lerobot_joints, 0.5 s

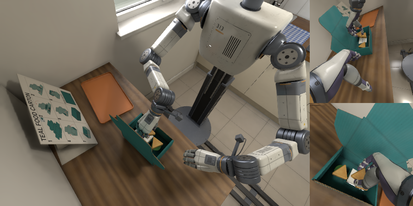R joints 45 13 -59 93 15 -84 54, 581 7 994, 0 0 -100, 100 8 0, 39, tips 15 14 125, 22 58 126, 4 78 125, -12 61 122, -28 64 109. L joints 25 45 -20 99 81 -82 -34, 495 248 1019, -15 -9 -98, -49 87 0, 96, tips 15 12 123, 21 -105 124, 4 -106 125, -12 -107 122, -27 -103 103. Torso joints 843. Base. Camera 779 218 1724, -39 -37 -84, -74 68 4
{"right_j1.pos": 45.3, "right_j2.pos": 12.9, "right_j3.pos": -58.8, "right_j4.pos": 93.2, "right_j5.pos": 15.3, "right_j6.pos": -84.0, "right_j7.pos": 54.2, "right_grip.pos": 41, "right_thumb_x.pos": 15.5, "right_thumb_y.pos": 13.9, "right_thumb_z.pos": 124.8, "right_index_x.pos": 21.5, "right_index_y.pos": 58.3, "right_index_z.pos": 125.9, "right_middle_x.pos": 3.8, "right_middle_y.pos": 78.0, "right_middle_z.pos": 125.3, "right_ring_x.pos": -12.3, "right_ring_y.pos": 61.5, "right_ring_z.pos": 121.7, "right_little_x.pos": -27.7, "right_little_y.pos": 64.2, "right_little_z.pos": 109.2, "left_j1.pos": 25.1, "left_j2.pos": 45.2, "left_j3.pos": -19.8, "left_j4.pos": 99.1, "left_j5.pos": 81.0, "left_j6.pos": -81.9, "left_j7.pos": -33.8, "left_grip.pos": 100, "left_thumb_x.pos": 14.8, "left_thumb_y.pos": 12.0, "left_thumb_z.pos": 123.0, "left_index_x.pos": 21.1, "left_index_y.pos": -105.5, "left_index_z.pos": 124.3, "left_middle_x.pos": 4.2, "left_middle_y.pos": -106.0, "left_middle_z.pos": 125.4, "left_ring_x.pos": -12.2, "left_ring_y.pos": -107.0, "left_ring_z.pos": 122.0, "left_little_x.pos": -27.4, "left_little_y.pos": -103.1, "left_little_z.pos": 102.9, "t1.pos": 843.2, "forward.pos": 0.0, "left.pos": 0.0, "turn_left.pos": 0.0}

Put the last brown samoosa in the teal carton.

{"right_j1.pos": 44.3, "right_j2.pos": 12.2, "right_j3.pos": -59.3, "right_j4.pos": 88.6, "right_j5.pos": 14.2, "right_j6.pos": -79.5, "right_j7.pos": 53.7, "right_grip.pos": 25, "right_thumb_x.pos": 14.9, "right_thumb_y.pos": 21.1, "right_thumb_z.pos": 124.3, "right_index_x.pos": 21.3, "right_index_y.pos": 54.2, "right_index_z.pos": 124.7, "right_middle_x.pos": 4.0, "right_middle_y.pos": 75.2, "right_middle_z.pos": 124.4, "right_ring_x.pos": -11.9, "right_ring_y.pos": 60.6, "right_ring_z.pos": 120.8, "right_little_x.pos": -27.7, "right_little_y.pos": 64.2, "right_little_z.pos": 109.3, "left_j1.pos": 25.2, "left_j2.pos": 45.1, "left_j3.pos": -19.8, "left_j4.pos": 99.0, "left_j5.pos": 81.0, "left_j6.pos": -81.9, "left_j7.pos": -33.9, "left_grip.pos": 100, "left_thumb_x.pos": 14.8, "left_thumb_y.pos": 12.1, "left_thumb_z.pos": 123.3, "left_index_x.pos": 21.0, "left_index_y.pos": -105.7, "left_index_z.pos": 124.6, "left_middle_x.pos": 4.3, "left_middle_y.pos": -105.5, "left_middle_z.pos": 125.8, "left_ring_x.pos": -12.2, "left_ring_y.pos": -107.0, "left_ring_z.pos": 122.0, "left_little_x.pos": -27.7, "left_little_y.pos": -104.9, "left_little_z.pos": 101.8, "t1.pos": 843.2, "forward.pos": 0.0, "left.pos": 0.0, "turn_left.pos": 0.0}
